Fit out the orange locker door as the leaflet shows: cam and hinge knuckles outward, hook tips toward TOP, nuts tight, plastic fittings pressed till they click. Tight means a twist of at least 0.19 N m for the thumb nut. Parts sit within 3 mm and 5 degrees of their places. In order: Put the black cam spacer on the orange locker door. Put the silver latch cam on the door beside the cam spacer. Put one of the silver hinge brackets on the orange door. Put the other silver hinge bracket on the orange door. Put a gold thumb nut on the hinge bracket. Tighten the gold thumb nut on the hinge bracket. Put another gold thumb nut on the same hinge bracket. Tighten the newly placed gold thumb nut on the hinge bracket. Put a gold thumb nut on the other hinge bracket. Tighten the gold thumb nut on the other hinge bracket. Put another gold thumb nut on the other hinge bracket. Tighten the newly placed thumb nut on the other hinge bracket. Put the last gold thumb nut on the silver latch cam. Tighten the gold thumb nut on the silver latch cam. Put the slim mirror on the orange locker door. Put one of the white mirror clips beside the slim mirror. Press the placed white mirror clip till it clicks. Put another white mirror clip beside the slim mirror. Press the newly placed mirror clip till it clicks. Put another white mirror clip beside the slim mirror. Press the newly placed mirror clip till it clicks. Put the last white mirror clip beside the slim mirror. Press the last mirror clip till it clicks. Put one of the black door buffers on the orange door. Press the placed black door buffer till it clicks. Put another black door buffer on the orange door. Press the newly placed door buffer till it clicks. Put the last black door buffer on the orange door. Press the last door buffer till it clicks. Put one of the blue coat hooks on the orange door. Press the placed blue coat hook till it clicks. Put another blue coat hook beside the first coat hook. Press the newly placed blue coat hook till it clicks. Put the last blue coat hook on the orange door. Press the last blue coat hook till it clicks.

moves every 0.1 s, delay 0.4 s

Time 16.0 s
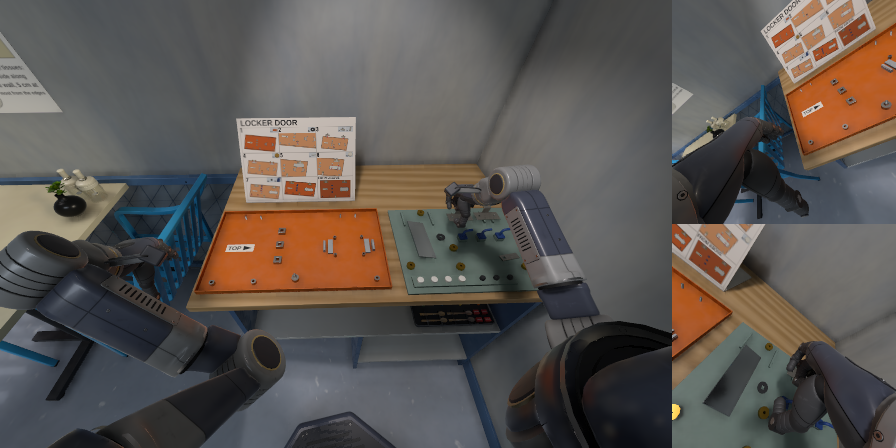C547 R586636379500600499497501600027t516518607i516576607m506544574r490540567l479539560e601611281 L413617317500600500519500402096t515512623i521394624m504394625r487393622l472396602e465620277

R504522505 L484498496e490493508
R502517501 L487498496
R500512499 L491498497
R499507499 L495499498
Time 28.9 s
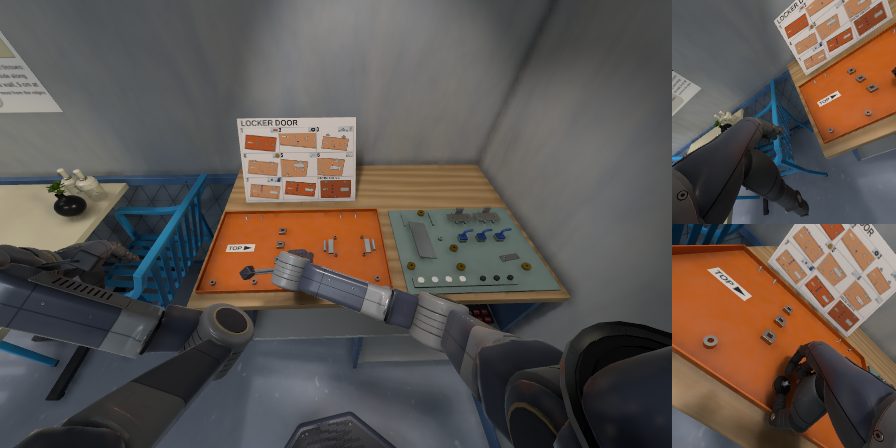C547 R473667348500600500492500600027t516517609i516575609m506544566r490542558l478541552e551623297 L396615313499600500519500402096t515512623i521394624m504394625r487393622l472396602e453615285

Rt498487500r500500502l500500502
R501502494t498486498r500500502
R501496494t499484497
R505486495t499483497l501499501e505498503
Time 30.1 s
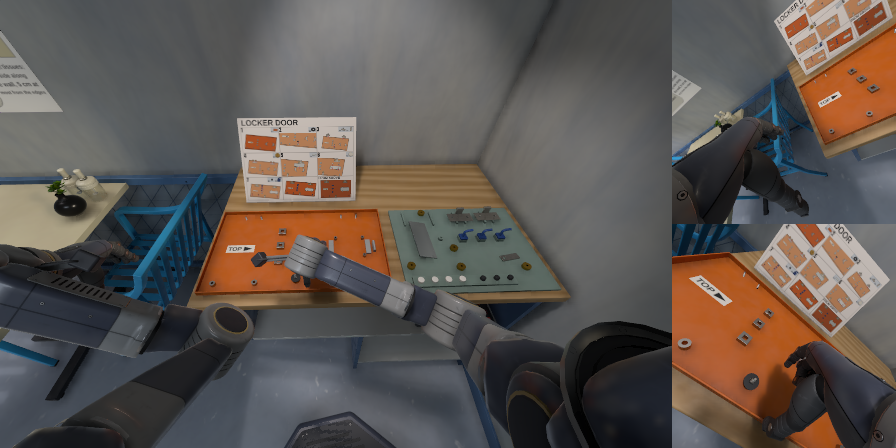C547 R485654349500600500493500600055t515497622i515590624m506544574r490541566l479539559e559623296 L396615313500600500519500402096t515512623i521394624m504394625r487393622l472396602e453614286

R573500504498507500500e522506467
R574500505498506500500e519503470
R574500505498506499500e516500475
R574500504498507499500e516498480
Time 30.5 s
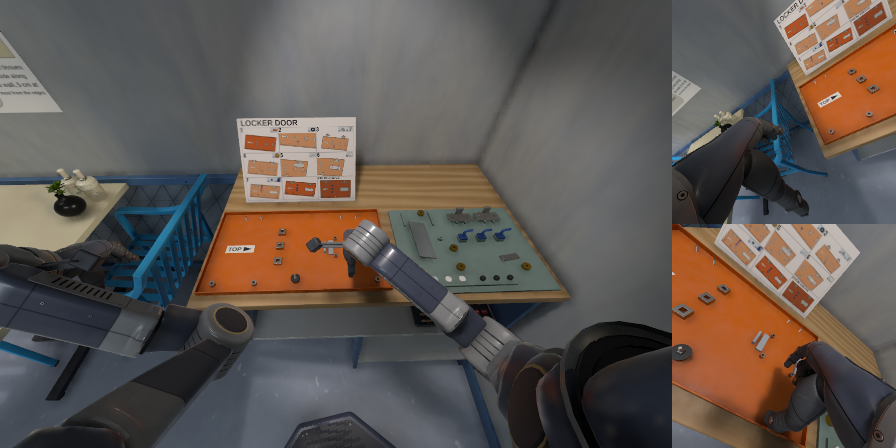C547 R516650351500600498500502600048t515504623i515590624m506544574r490541566l478539560e575628282 L396615313499600500519500402096t515512623i521394624m504394625r487393622l472396602e453615285

R573499504498507500500e517496485
R573499505499506500500e518493490
R573499505498506500500e519490494
R573499504498507500500e519487498
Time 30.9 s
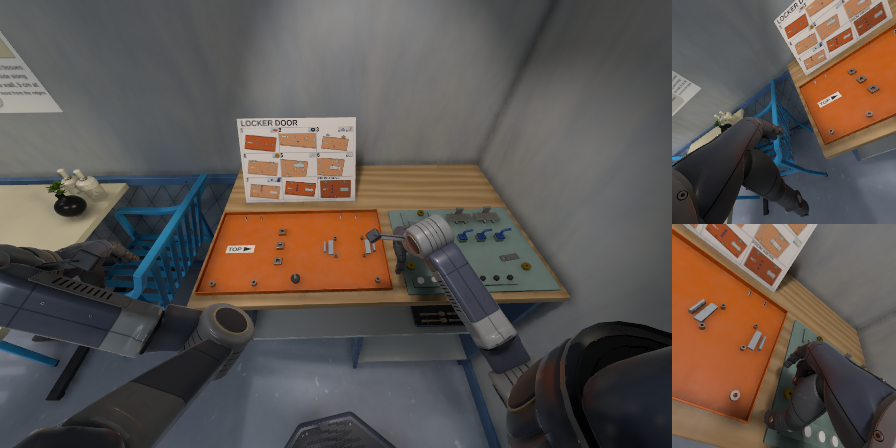C547 R553650354499600494511506599049t515504624i515590624m506544574r490541566l478539560e585629266 L396615313499600500519500402096t515512623i521394624m504394625r487393622l472396602e453615285

R573499504499507500500e520485500
R572499504499506500500e521484503
R569499504499506500500e520482506
R564501503499506499500e518482508
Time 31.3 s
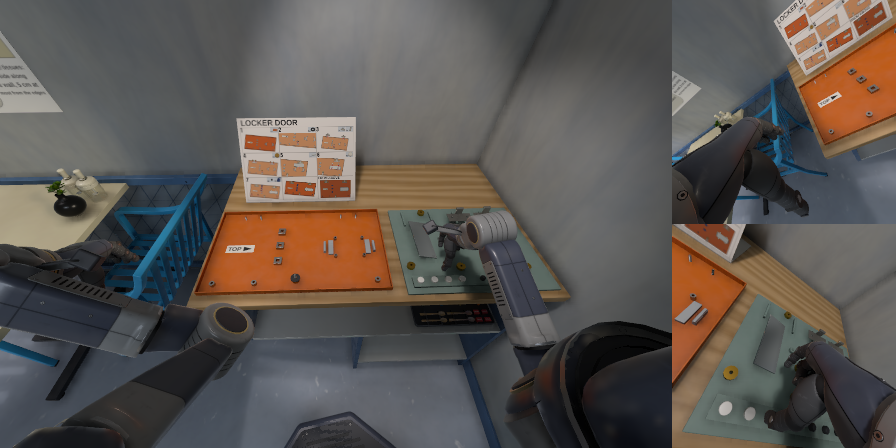C547 R581650356498600492519508598049t515504624i515590624m506544574r490541566l478539560e591626263 L396615313499600500519500402096t515512623i521394624m504394625r487393622l472396602e453614285

R557505503499504499500e515484508
R548509503500503500500e511486509
R540511502
R532511501
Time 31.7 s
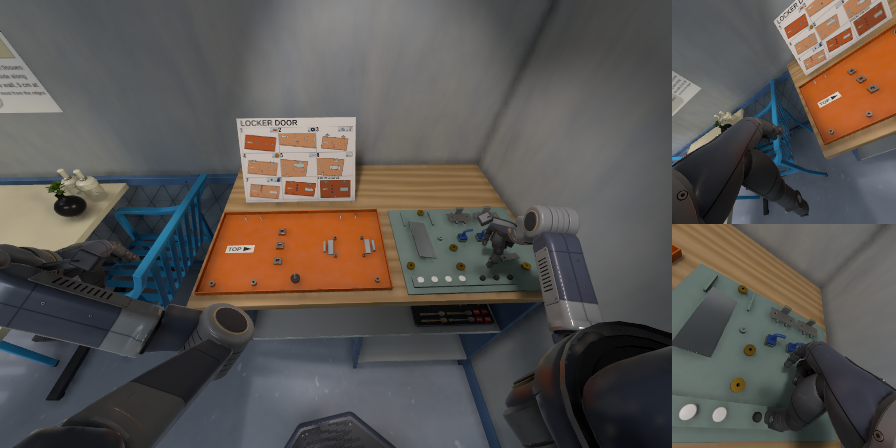C547 R613650358496599489529511595049t515504624i515590624m506544574r490541566l478539560e600619264 L396615313499600500519500402096t515512623i521394624m504394625r487393622l472396602e453615285

R523511500500501499500
R514509500
R505508500
R500505499
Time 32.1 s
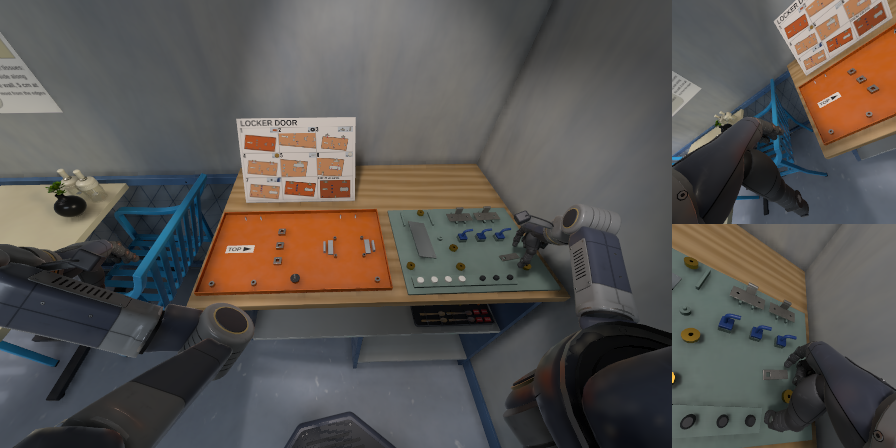C547 R638654359495599489533512593049t515504624i515590624m506544574r490541566l478539560e606612269 L396615313499600500519500402096t515512623i521394624m504394625r487393622l472396602e453615285

R499502499
hold
hold
hold
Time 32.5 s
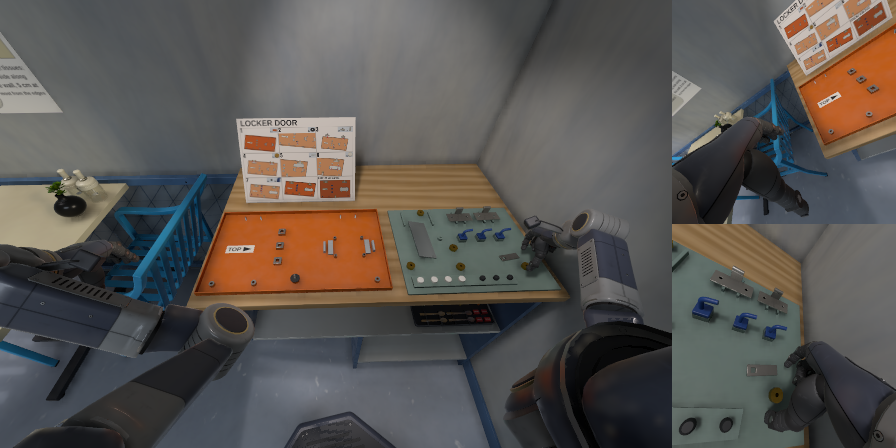C547 R643658360496599488534512593049t515504624i515590624m506544574r490541566l478539560e606611270 L396615313499600500519500402096t515512623i521394624m504394625r487393622l472396602e453615285

hold
R498498498
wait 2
R499499499
hold
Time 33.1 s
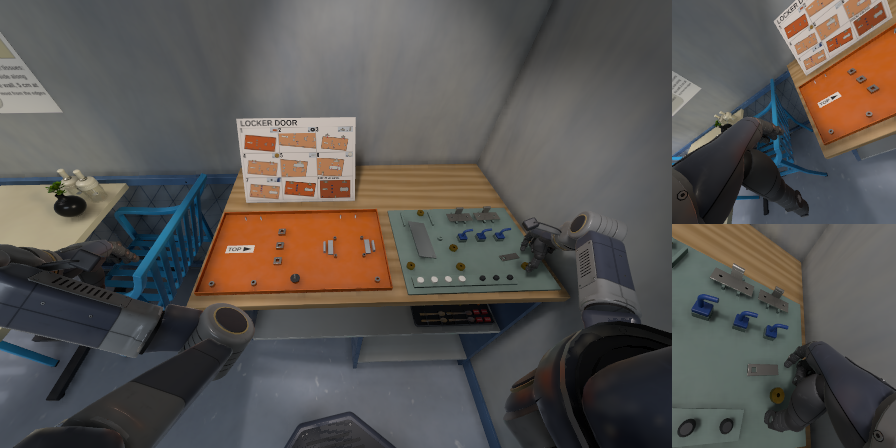C547 R643659360496599488534512593049t515504624i515590624m506544574r490541566l478539560e606611270 L396615313499600500519500402096t515512623i521394624m504394625r487393622l472396602e453615285

hold
R499503499500499500500
R500507499500498500500
R500508499
R500506499
R499504499
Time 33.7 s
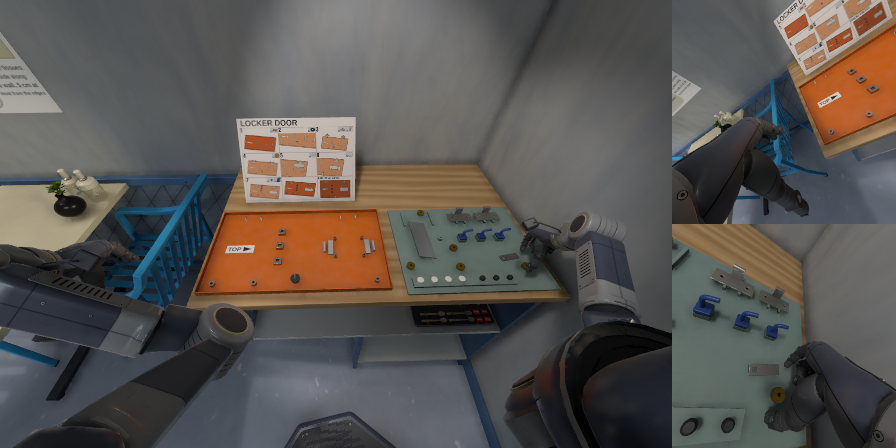C547 R643659359496599488534512593049t515504624i515590624m506544574r490541566l478539560e606612270 L396615313499600500519500402096t515512623i521394624m504394625r487393622l472396602e453615285

R499502499
hold
R498499498
R496499497
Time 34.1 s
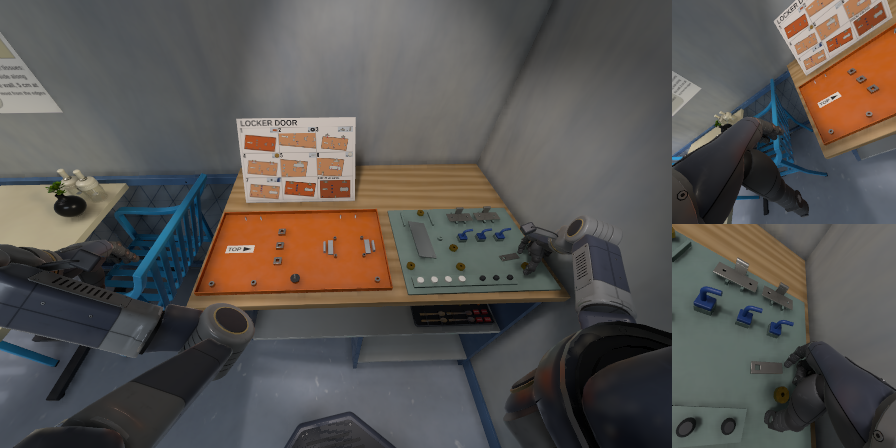C547 R643663359496599488532512594049t515504624i515590624m506544574r490541566l478539560e605612270 L396615313499600500519500402096t515512623i521394624m504394625r487393622l472396602e453615285

R494499497
R493499497
R493499496
R495499497
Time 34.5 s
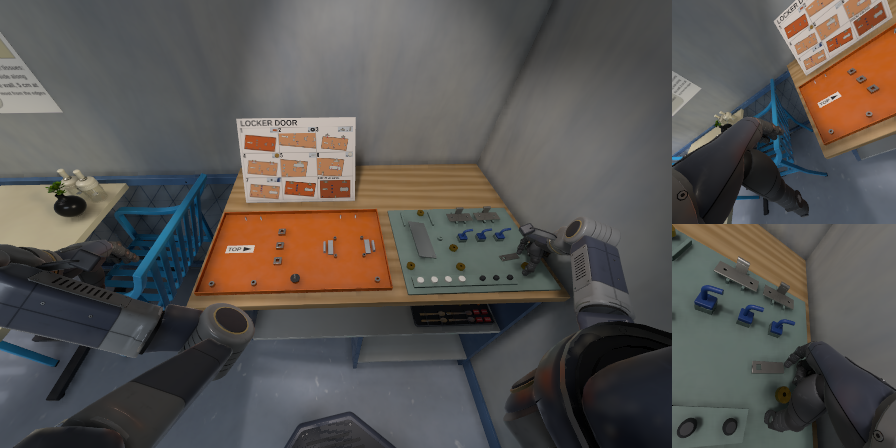C547 R642664359496599488532512594049t515504624i515590624m506544574r490541566l478539560e605613270 L396615313499600500519500402096t515512623i521394624m504394625r487393622l472396602e453615285

R497499498
R498496499
R499493499
R501489499
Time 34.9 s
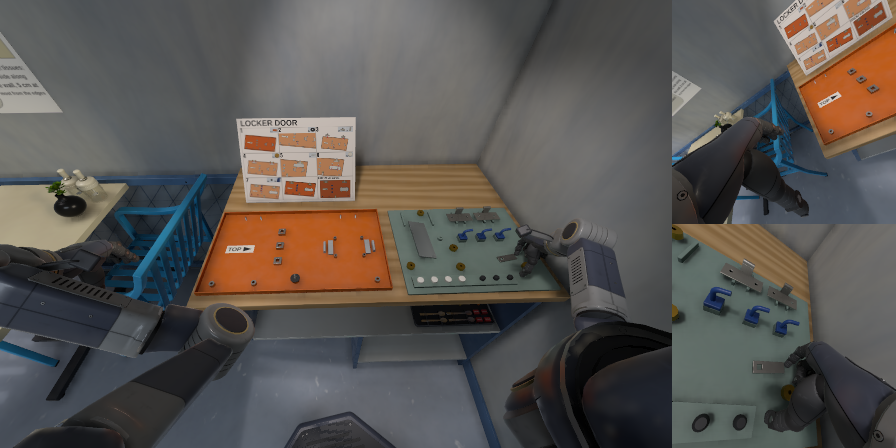C547 R640664358496599488533512594049t515504624i515590624m506544574r490541566l478539560e604614268 L396615313499600500519500402096t515512623i521394624m504394625r487393622l472396602e453615285

R501487499
R500491500
R499496499
hold
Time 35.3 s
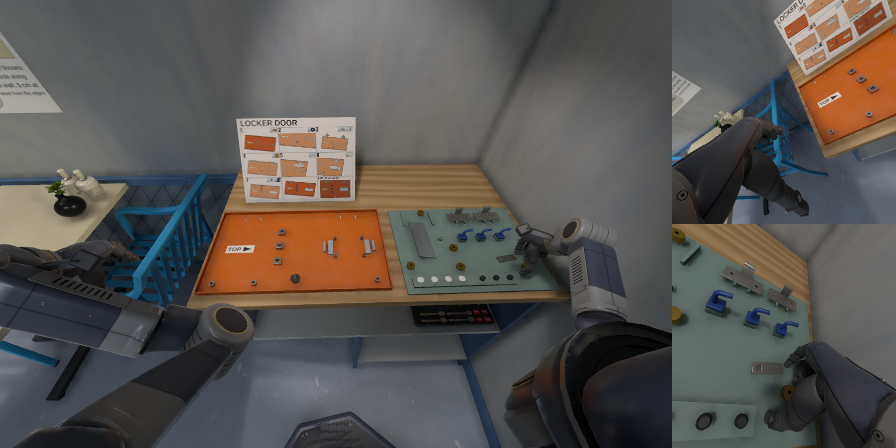C547 R640661358496599488533512594049t515504624i515590624m506544574r490541566l478539560e604614268 L396615313499600500519500402096t515512623i521394624m504394625r487393622l472396602e453615285

hold
R498496501501498500500t500501499i500497496
R497493503501497500500t501507493i501488483
R496493504501494499500t501512484i501488484e504494502
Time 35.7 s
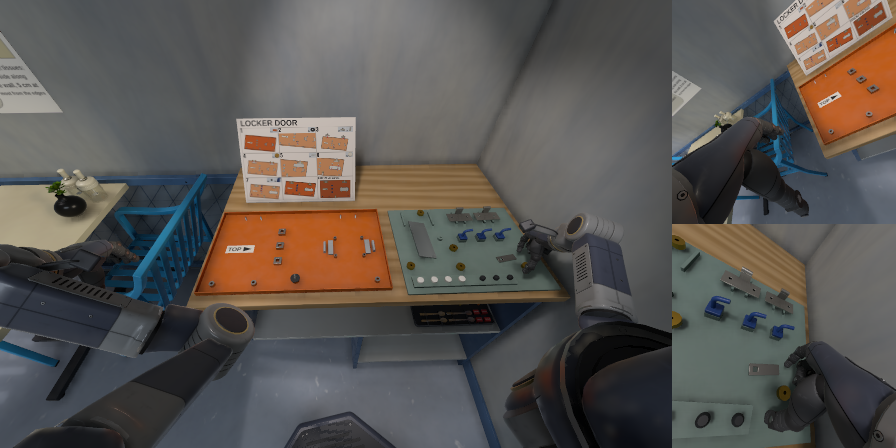C547 R640659358496599488533512594049t515504624i515590624m506544574r490541566l478539560e605613268 L396615313499600500519500402096t515512623i521394624m504394625r487393622l472396602e453615285

R496495504502491499500t500510485i501491489
R497497503502491500500t500509490i501492497
R497498502503491500500t501509497i501495500
R497498501503490500500t501506499i501496500
R498499501502490500500i500498500
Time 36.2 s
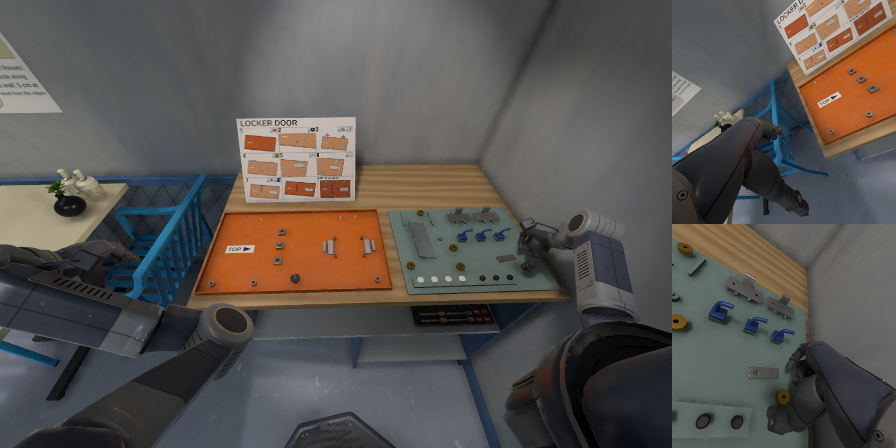C547 R639657360498599489526511596031t516514613i516577609m506544574r490541566l478539560e606612269 L396615313499600500519500402096t515512623i521394624m504394625r487393622l472396602e453615285

R498498501502491499500
R498498501503491499500
R498499501503490500500t500499500i500498500
R498500501502490501500t500503499i501495499m500500499r500500499l501500498
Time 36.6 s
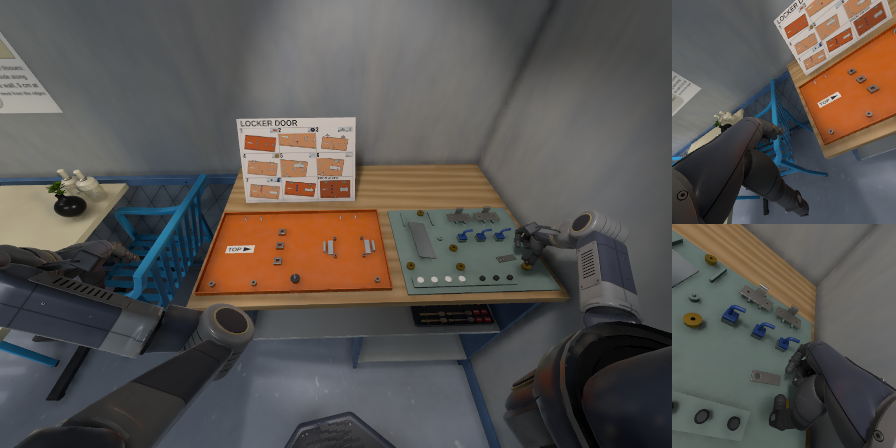C547 R638657361499600493511507599019t517523607i517571608m506544574r490541566l478539560e606612269 L396615313499600500519500402096t515512623i521394624m504394625r487393622l472396602e453615285

R497501501502491500500t500500499i500499500m500499500r500499500l501500500
R497502502502491500500t500501500i500502500m500500501
R496505503502492500500m500500501r500500501
R496507504502494500500
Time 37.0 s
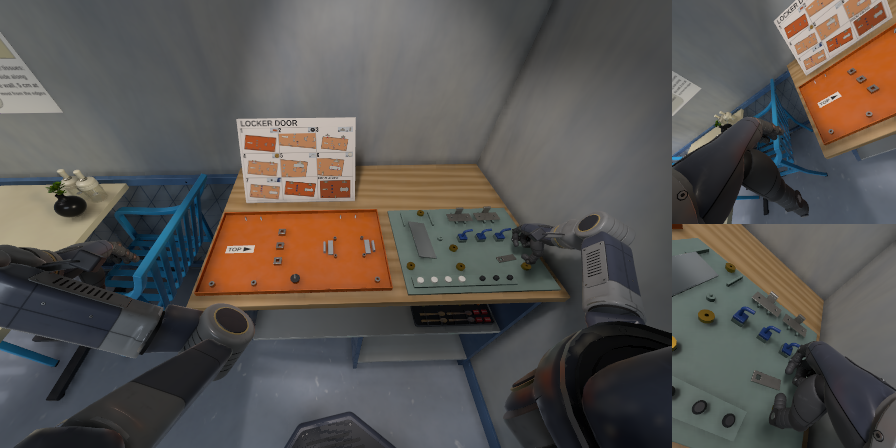C547 R638657363500600496496504600018t517523607i517569608m506544574r490541566l478539560e606611270 L396615313499600500519500402096t515512623i521394624m504394625r487393622l472396602e453615285

R497508503501496500500
R498507501501498500500
R499507500
R499506499
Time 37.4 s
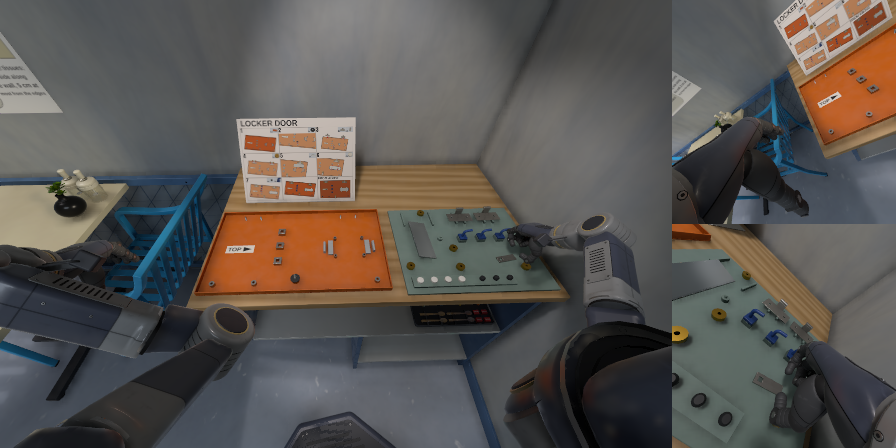C547 R637658364500600499484501599017t517524606i517569607m506544574r490540566l479539560e606610272 L396615313499600500519500402096t515512623i521394624m504394625r487393622l472396602e453615285

R499505499
R499504499
R499502499
hold
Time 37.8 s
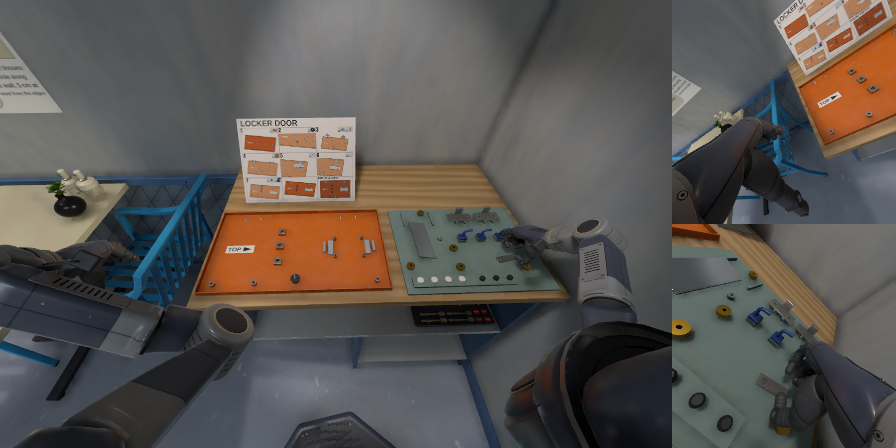C547 R636663365500600500481500598017t517525606i517570608m506544574r490540566l479539560e605611273 L396615313499600500519500402096t515512623i521394624m504394625r487393622l472396602e453615285

hold
R499504498
R498509498
R498510499
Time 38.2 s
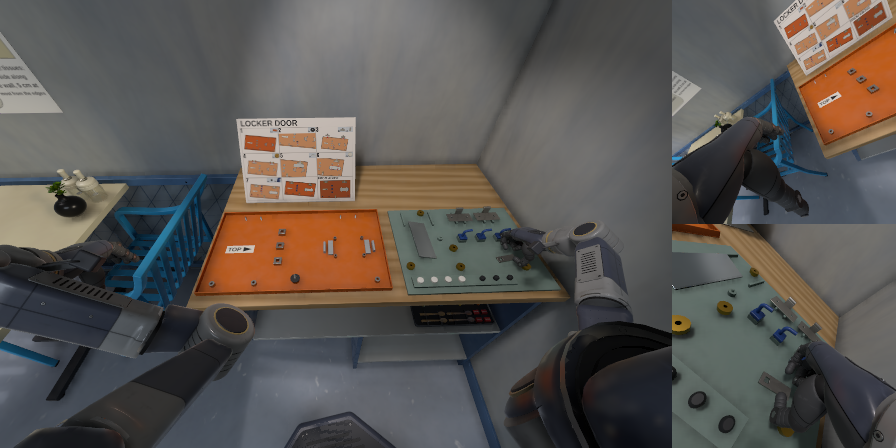C547 R636665365500600500481500598017t517525606i517570608m506544574r490540566l479539560e605611274 L396615313499600500519500402096t515512623i521394624m504394625r487393622l472396602e453615285

R499507499500499500500
R500505499
R500503499500500500500
hold
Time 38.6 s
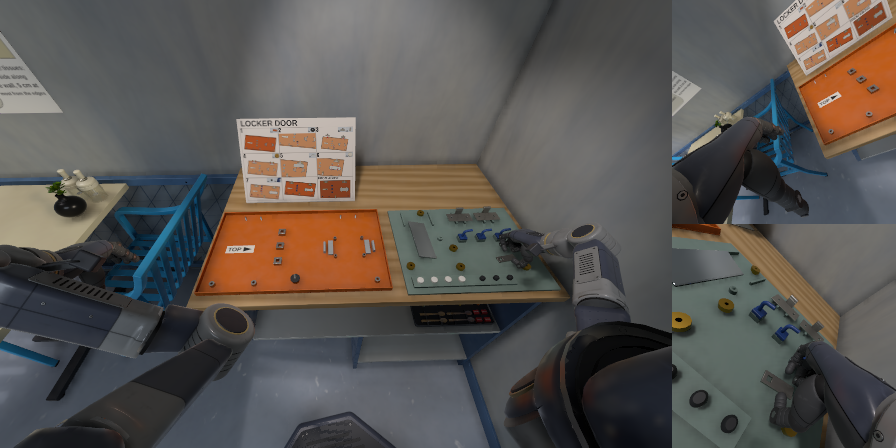C547 R635667365500600500481500598017t517525606i517570608m506544574r490540566l479539560e604612274 L396615313499600500519500402096t515512623i521394624m504394625r487393622l472396602e453615285

hold
hold
hold
Ri499500501
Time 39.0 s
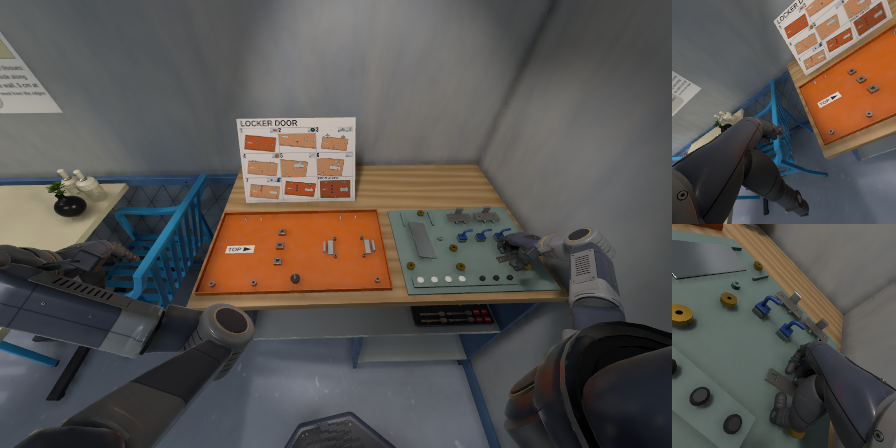C547 R636670365500600500480500598017t517525606i517569607m506544574r490540566l479539560e604612275 L396615313499600500519500402096t515512623i521394624m504394625r487393622l472396602e453615285

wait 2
Rt500503500i500497501
Rt501505500i501495500
hold
Ri500495500
Ri500496500
R499500499t500502500i500496501
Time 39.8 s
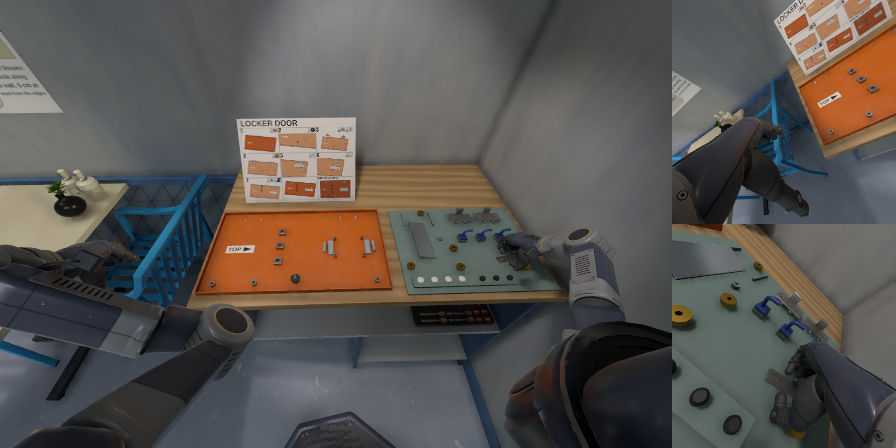C547 R636670365500600500480500598015t517526606i517568608m506544574r490540566l479539560e604612275 L396615313499600500519500402096t515512623i521394624m504394625r487393622l472396602e453615285

Rt500503500
Rt500500499i500499500
Rt500502498i500497498m500500498r500500498l500500498
Ri501497498m500500497r500500497
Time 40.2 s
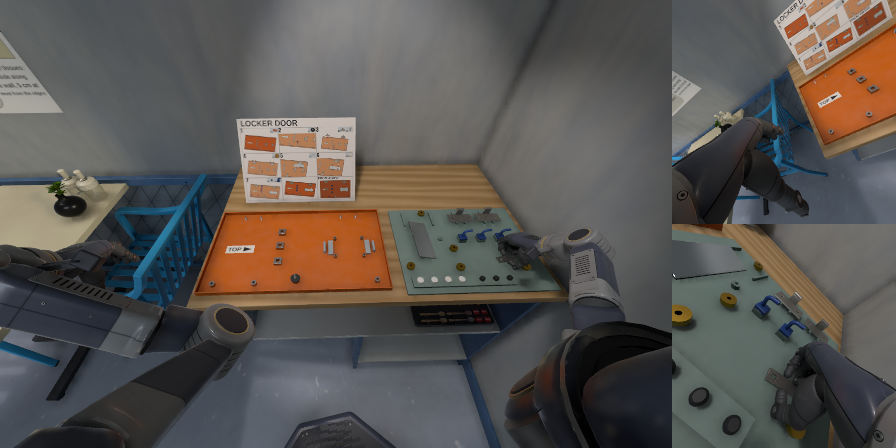C547 R636670365500600500480500598008t518530606i518562607m506544574r490540566l479539560e604612275 L396615313499600500519500402096t515512623i521394624m504394625r487393622l472396602e453615285

Rt500504499i500496499m500500497r500500497l500500497
Rt500504499i501495499m500500497r500500497
Ri501494498m500500497l500500498
Rt500505498i501493497m500500497r500501498l500501498
hold
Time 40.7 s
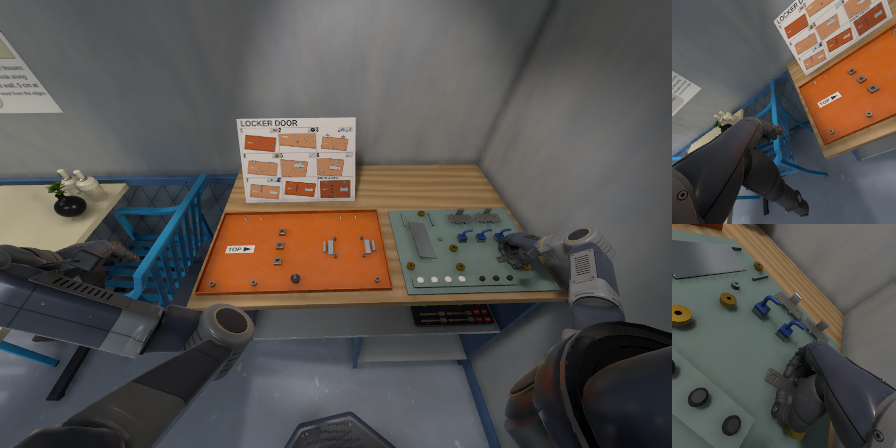C547 R636670365500600500480500598007t518531606i518562607m506544572r490540564l479540558e604612275 L396615313499600500519500402096t515512623i521394624m504394625r487393622l472396602e453615285

Rt500506497i501492496m500500498r500501498l500501498
hold
Rt501508497i502491496m500501498r500501498l500500498
hold
R499498499t501509496i502490495m500500498r500501498
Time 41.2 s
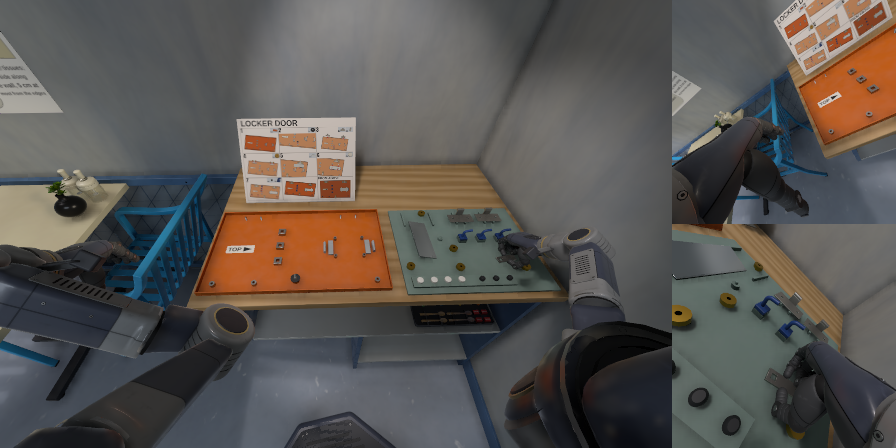C547 R636670365500600500480500598007t518531606i518562608m506544567r490541560l478541554e604612275 L396615314499600500519500402096t515512623i521394624m504394625r487393622l472396602e453615285

R499495499
R500491499t501511495i502488494m500500498r499501498l500501499
R500485499
R499475499e507494496
R498466499e510492495
R498458499
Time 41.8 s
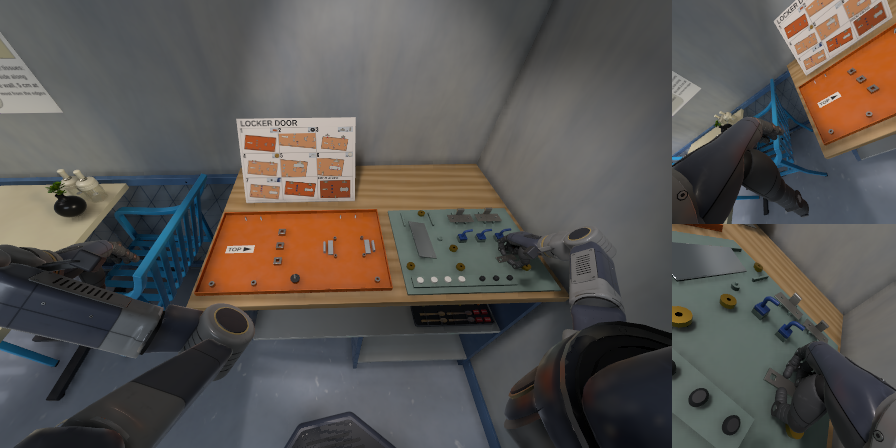C547 R635669365500600500480500598007t518531607i518561608m506544565r490542558l478541553e604612275 L396615313499600500519500402096t515512623i521394624m504394625r487393622l472396602e453615285

R493456498500502500500
R479467496500507500500
R469481494500510500500
R467490495500510500500
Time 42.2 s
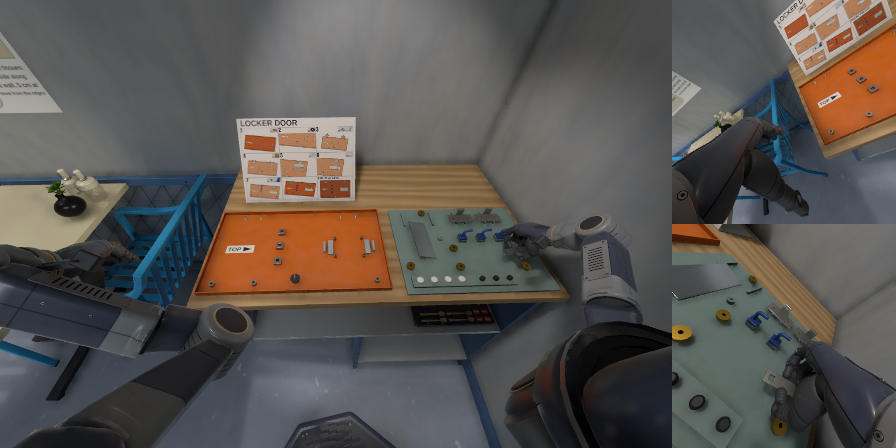C547 R635657365500600500480500598007t518531607i519561608m506545563r490543557l478542552e606610273 L396615313499600500519500402096t515512623i521394624m504394625r487393622l472396602e453614285

R471495496500509500500
R477497496500507501500e494508494
R483498496500505501500e497504496
R489498497500503500500
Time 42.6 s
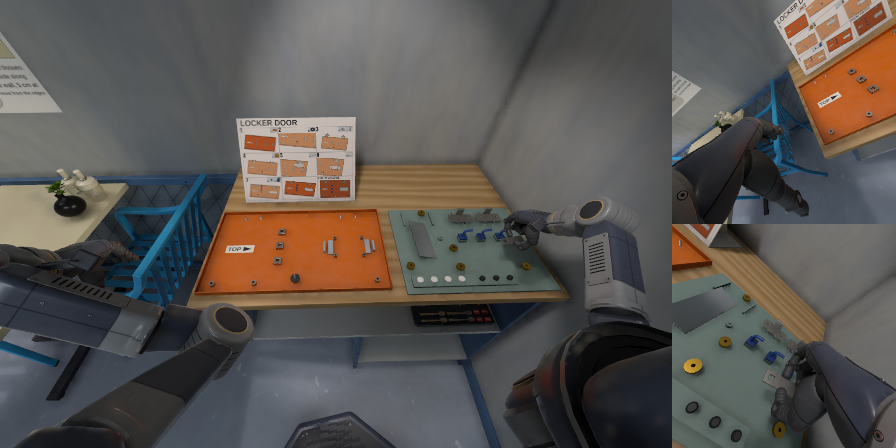C547 R626644364500600500491500600007t518531607i519561608m506545563r490543557l478542552e606612268 L396615313499600500519500402096t515512623i521394624m504394625r487393622l472396602e453614285

R493499498500502500500
hold
hold
hold
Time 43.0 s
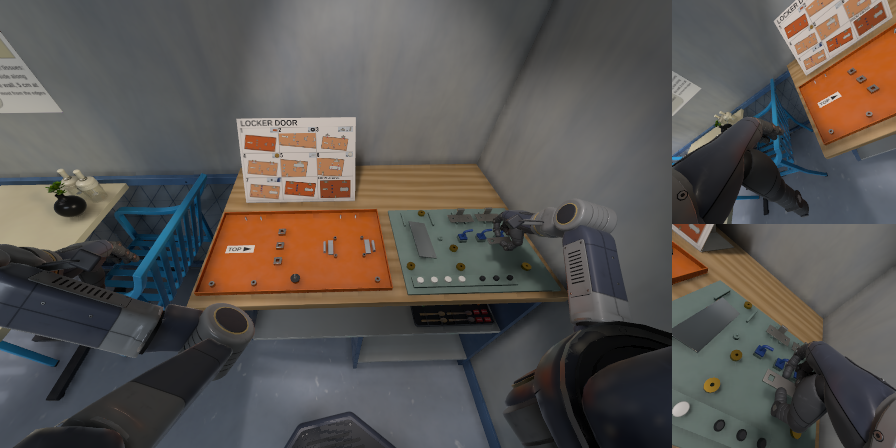C547 R617644362500600500501500600007t518531607i519561608m506545563r490543557l478542552e603616264 L396615313499600500519500402096t515512623i521394624m504394625r487393622l472396602e453615285

B500504497
B501515491
B502528483
B503540476
B504549470
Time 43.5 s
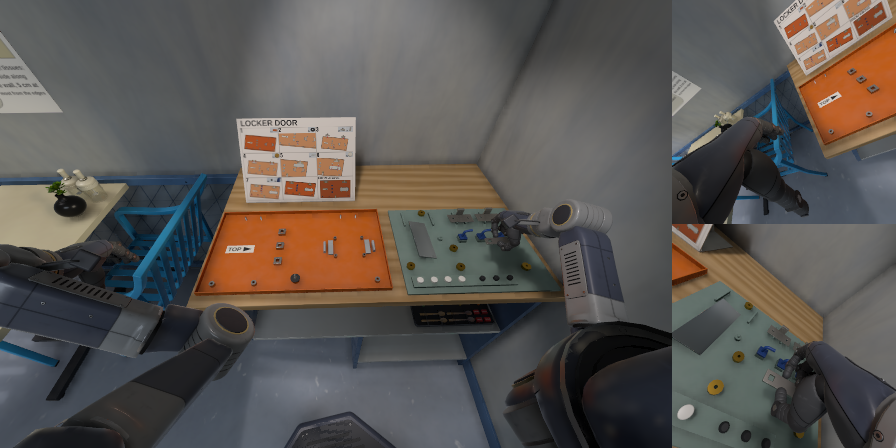C547 R616644362500600500502500600007t518531607i519561608m506545563r490543557l478542552e602617264 L396615313499600500519500402096t515512623i521394624m504394625r487393622l472396602e452615285

B505556465
B505560463
B505561462
B505559463
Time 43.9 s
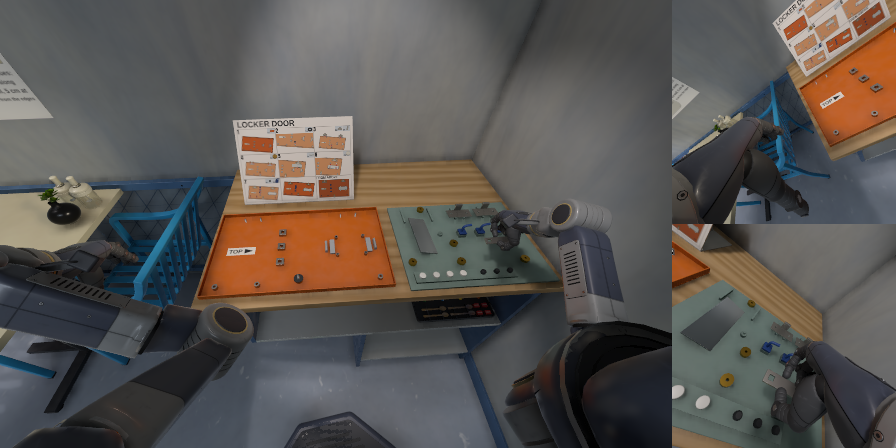C547 R615644362499600500502500600007t518531607i519561608m506545563r490543557l478542552e601617264 L395615313499600500519500402096t515512623i521394624m504394625r487393622l472396602e450615285

B505554466
B504546472
B503536478
B502524485
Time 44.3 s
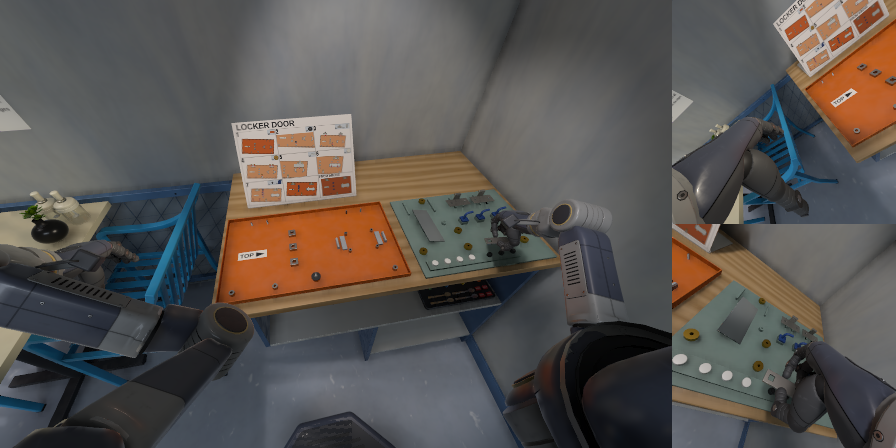C547 R616644362500600500502500600007t518531607i519561608m506545563r490543557l478542552e603617264 L396615314499600500519500402096t515512623i521394624m504394625r487393622l472396602e453615286

B501511492
hold
hold
hold
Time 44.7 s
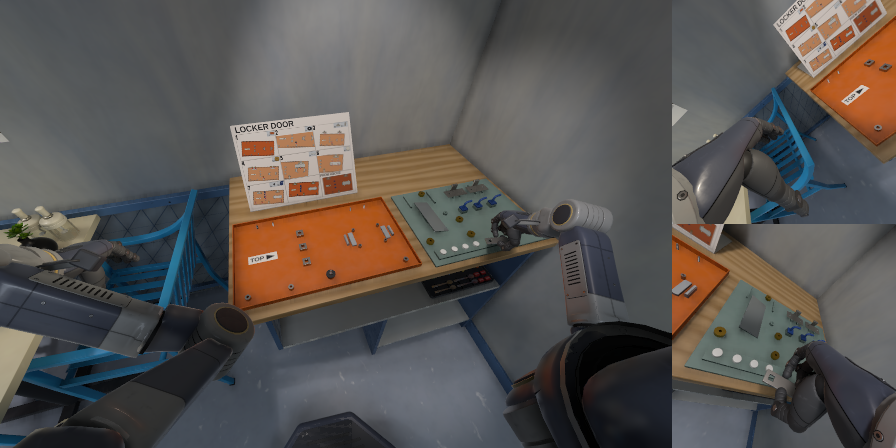C547 R616643363500600500502500600007t518531607i519561608m506545563r490543557l478542552e604617264 L397615314500600500519500402096t515512623i521394624m504394625r487393622l472396602e454615286

R498498499
hold
hold
hold
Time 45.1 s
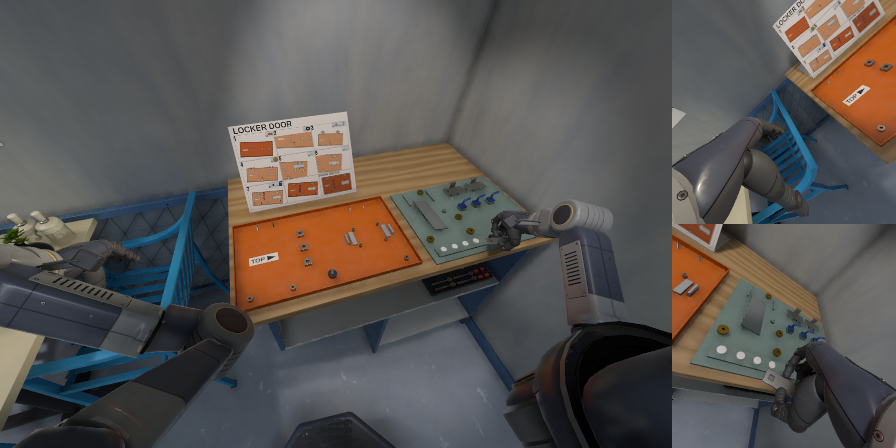C547 R616644362500600500502500600007t518531607i519561608m506545563r490543557l478542552e602617264 L396615313499600500519500402096t515512623i521394624m504394625r487393622l472396602e452615285

hold
R495497498
R487494497500501500500
R476491496500503500500
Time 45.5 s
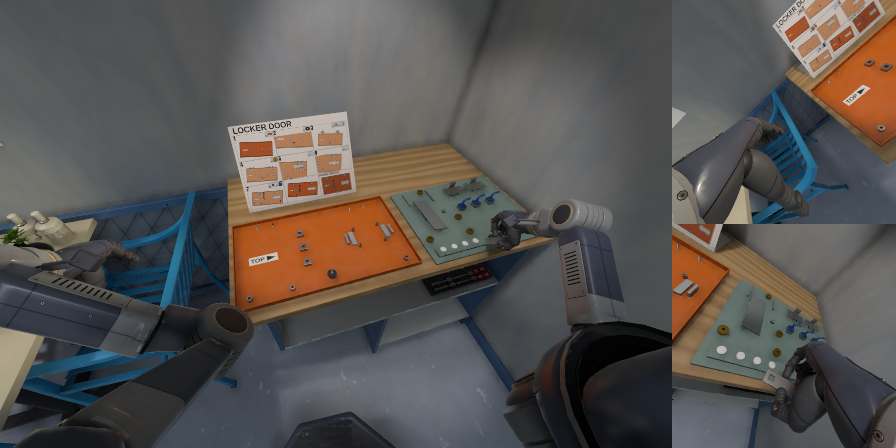C547 R616643362500600500502500600007t518531607i519561608m506545563r490543557l478542552e603617264 L396615313499600500519500402096t515512623i521394624m504394625r487393622l472396602e453615285

R465488494500505500500
R453487492500509500500
R444488491500514500500t501512493i501489495m500501499r500500499l500500499e485511505
R435492490500520500500e481511511
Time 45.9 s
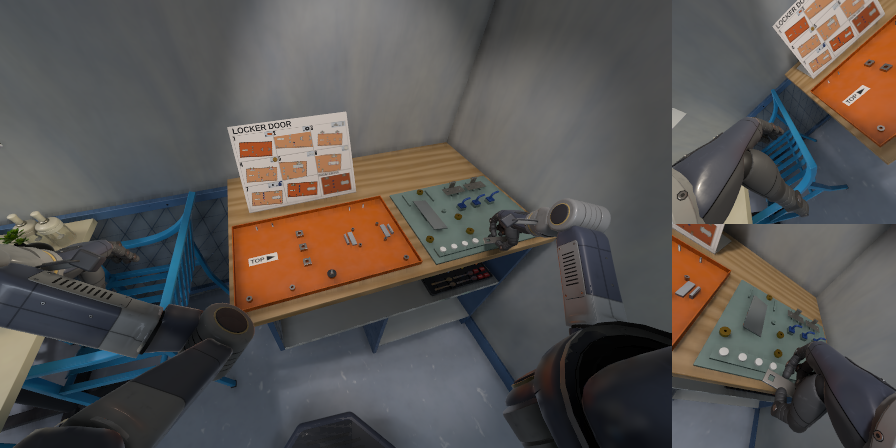C547 R612642362500600500504500600007t518531607i519561608m506545563r490543557l478542552e601618264 L396615313499600500519500402096t515512623i521394624m504394625r487393622l472396602e453615285

R430496490499525500500e477511520
R428498490499528500500e475507531
R431499490500528500500e474502538 L499500499
R448499492500522500500e479498533
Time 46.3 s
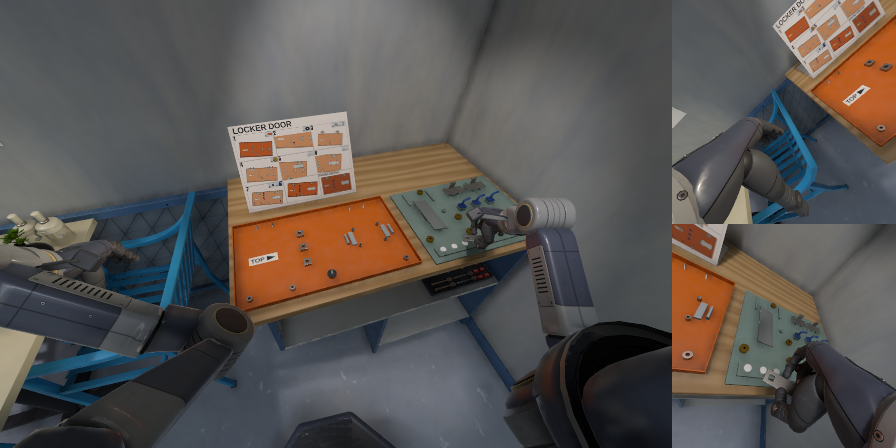C547 R590637359500600500521500598007t519531607i518561608m506545563r490543556l478542551e594624266 L396615313499600500519500402096t515512623i521394624m504394625r487393622l472396602e453615285

R467499494500514500500
R477499495500510500500
R478499496500510501500
R477499497500510501500
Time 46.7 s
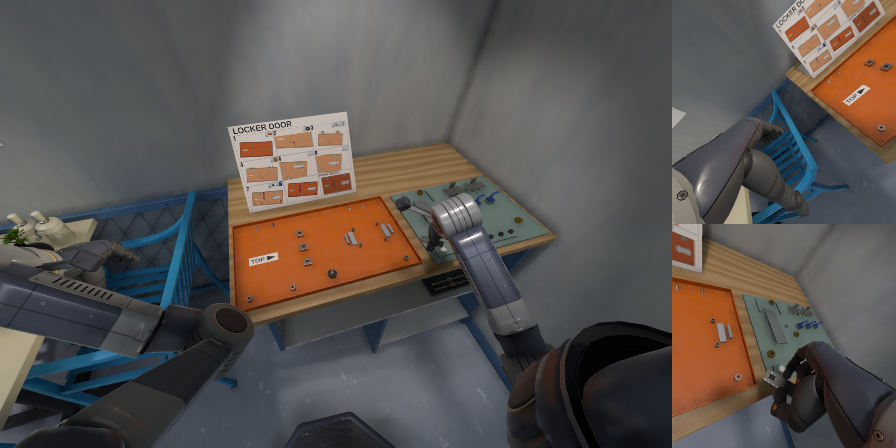C547 R560637355500600500557500582008t519531607i518561609m506545563r490543556l478542551e584625279 L396615313499600500519500402096t515512623i521394624m504394625r487393622l472396602e453615285

R475498498500509500500e463509509
R478496500501507501500e442520496
R483501496499506500500e440520486
R488503494499506499500e453512488
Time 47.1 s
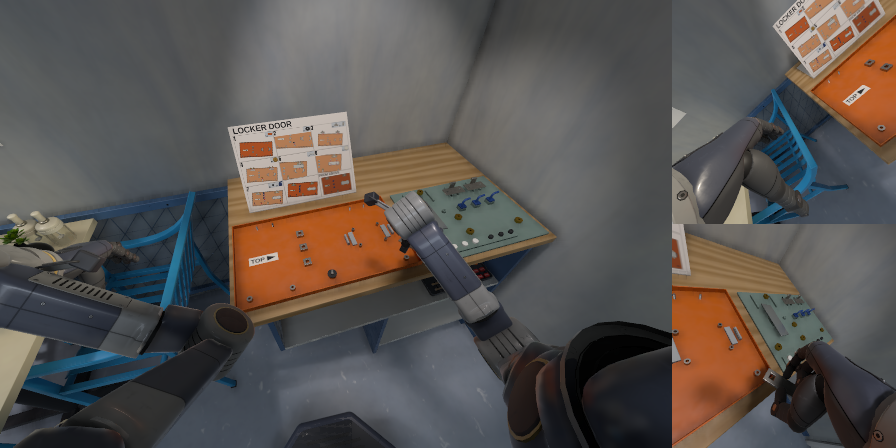C547 R549637353500600501571500571008t519531607i518561609m506545563r490543556l478542551e577625287 L396615313499600500519500402096t515512623i521394624m504394625r487393622l472396602e453615285

R488502495500506499500e466505492
R488500497500505500500e470501496
R487499498500505500500t499511494i502488493l501500500e471500496
R486499498500506500500e472499497
